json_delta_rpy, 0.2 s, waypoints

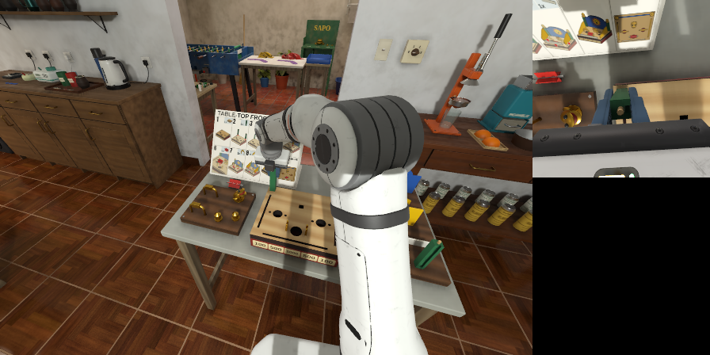R 620 234 123, 33 -3 -94, -11 -99 -1, 21. Base. Camera 8 164 603, 76 12 -63, 16 -99 0

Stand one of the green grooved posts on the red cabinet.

{"arm": {"position": {"x": 0.2, "y": 0.0, "z": -0.2}, "rotation": {"roll": -0.1, "pitch": 0.4, "yaw": 0.1}, "grip": 0.35}, "base": {"forward": 0.1, "left": 0.0, "turn_left": 0.0}}
